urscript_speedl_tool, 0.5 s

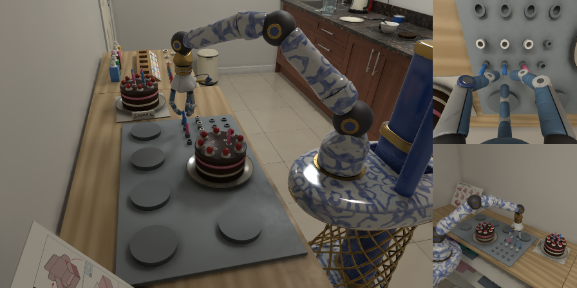R -106 549 1059, 0 100 -1, -29 -1 -96, 22, tips 0 -19 147, 17 9 147, -16 9 147. Base. Camera 645, 1 55 84, 100 -2 0

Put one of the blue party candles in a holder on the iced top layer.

speedl(in_tool([0.001, -0.002, 0.018, 0.01, -0.01, 0.02]), a=5)
rq_move(216)
set_thumb([0.000, 0.000, 0.000])
set_index([0.000, 0.000, 0.000])
set_middle([0.000, 0.000, 0.000])
set_base([0.000, 0.000, 0.000])
